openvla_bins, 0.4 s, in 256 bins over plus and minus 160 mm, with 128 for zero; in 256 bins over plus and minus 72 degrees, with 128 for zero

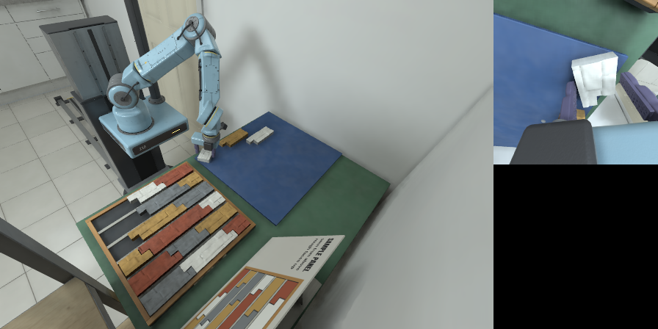R -144 -44 930, -7 67 74, -97 -23 11, 60. Camera 700, 7 -67 -74

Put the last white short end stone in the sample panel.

128 128 128 128 128 128 145
